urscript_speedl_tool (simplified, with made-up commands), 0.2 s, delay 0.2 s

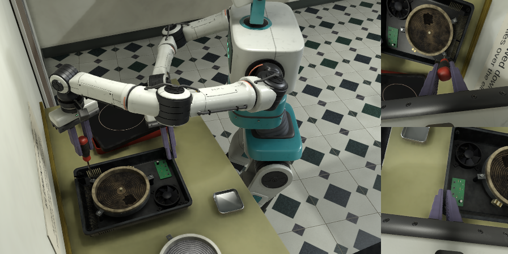R -64 980 922, 16 87 -47, -94 0 -34, 8. L -324 831 811, 0 100 0, -72 0 -69, 27. Base. Camera 1035, 0 68 74, 100 0 0

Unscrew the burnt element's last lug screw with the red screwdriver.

right: speedl(in_tool([0.000, 0.000, 0.000, 0.00, 0.00, 0.00]), a=5)
right: rq_move(244)
left: speedl(in_tool([-0.001, 0.000, -0.021, 0.00, 0.00, 0.00]), a=5)
left: rq_move(255)
set_base([0.000, 0.000, 0.00])
